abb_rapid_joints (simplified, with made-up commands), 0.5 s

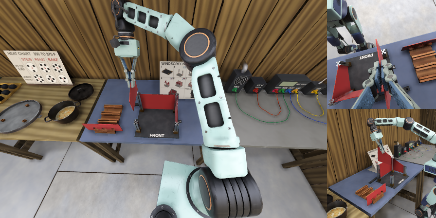R joints -16 58 64 52 153 -109 -124, 388 386 342, -46 -7 -88, -16 99 1, 2. Torso joints 402. Head 11 54. Camera -8 149 729, 58 11 -81, 19 -98 0
MoveAbsJ [-15.6,58.1,64.5,51.8,152.8,-108.7,-124.4], v10, fine, tool0;
g_MoveTo 1.8;
Set_torso [401.9];
Set_head [11.0,54.1];

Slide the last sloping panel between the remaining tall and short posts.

MoveAbsJ [-17.5,62.0,63.7,47.8,152.8,-110.8,-125.3], v40, fine, tool0;
g_MoveTo 0.0;
